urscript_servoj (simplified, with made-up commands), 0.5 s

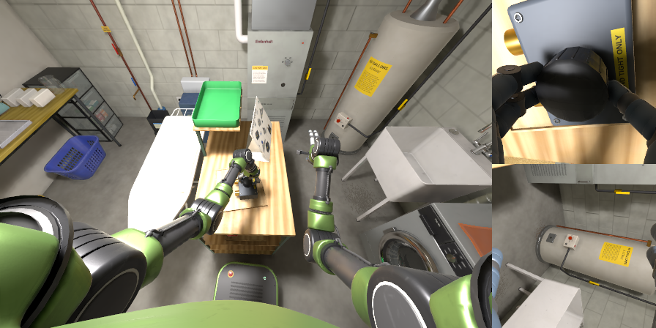R joints 3 17 103 -2 -98 -3, 705 -260 337, 88 -5 -48, 48 4 87, 126, tips 0 -75 146, 12 74 147, -12 74 147. L joints -15 27 58 29 -82 95, 598 49 102, 1 18 -98, -12 -98 -18, 51, tips 0 35 145, 12 -34 147, -12 -32 146. Torso joints 827. Base. Camera 107 6 973, 58 6 -81, 11 -99 0
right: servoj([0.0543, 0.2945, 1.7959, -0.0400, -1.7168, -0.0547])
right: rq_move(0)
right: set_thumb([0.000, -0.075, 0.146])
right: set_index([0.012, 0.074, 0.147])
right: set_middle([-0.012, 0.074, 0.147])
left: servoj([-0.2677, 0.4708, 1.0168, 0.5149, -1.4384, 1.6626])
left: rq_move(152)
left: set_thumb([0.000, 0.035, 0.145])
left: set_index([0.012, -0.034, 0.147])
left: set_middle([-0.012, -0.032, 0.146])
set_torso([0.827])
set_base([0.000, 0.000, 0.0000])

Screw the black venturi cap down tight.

left: servoj([-0.3002, 0.5734, 0.8438, 0.2507, -1.8599, 0.5670])
left: rq_move(183)
left: set_thumb([0.000, 0.007, 0.137])
left: set_index([0.012, -0.011, 0.141])
left: set_middle([-0.012, -0.011, 0.141])
set_base([0.000, 0.000, 0.0002])
